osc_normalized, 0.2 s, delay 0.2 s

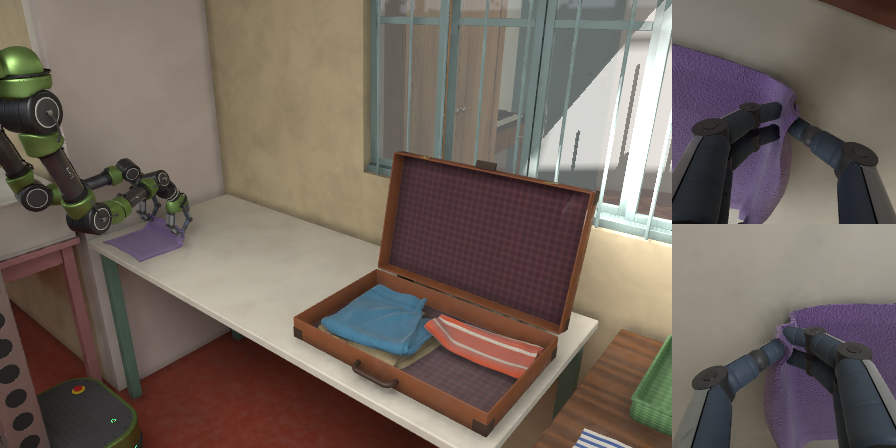R 590 -47 833, 0 0 -100, -100 3 0, 0, tips 0 -7 141, 12 7 144, -12 7 143. L 598 175 834, 0 0 -100, 98 18 0, 1, tips 0 9 142, 12 -9 144, -12 -9 143. Base. Camera -509 -1820 1699, 69 61 -39, 66 -75 -2

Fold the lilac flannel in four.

[-0.078, 0.004, 0.068, -0.008, -0.032, 0.000, 1.00, 0.000, 0.000, 0.000, 0.000, 0.000, 0.000, 0.000, 0.000, 0.000, -0.082, 0.001, 0.067, -0.004, -0.039, 0.000, 1.00, 0.000, 0.000, 0.000, 0.000, 0.000, 0.000, 0.000, 0.000, 0.000, 0.000, 0.000, 0.000]
